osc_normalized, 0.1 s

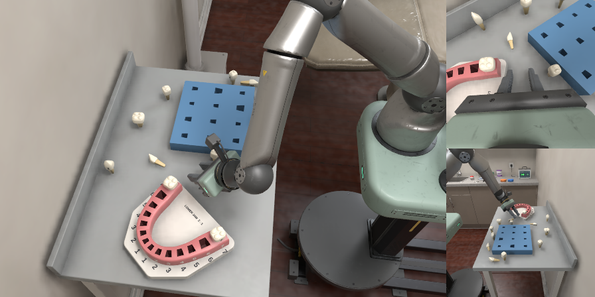R 554 184 54, 61 -39 -69, -54 -84 0, 33. Base. Camera 428 694 904, 7 -57 -82, -99 -13 0

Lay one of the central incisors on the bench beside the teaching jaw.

[0.138, -0.056, 0.007, 0.016, 0.031, 0.056, 0.40, 0.000, 0.000, 0.000]
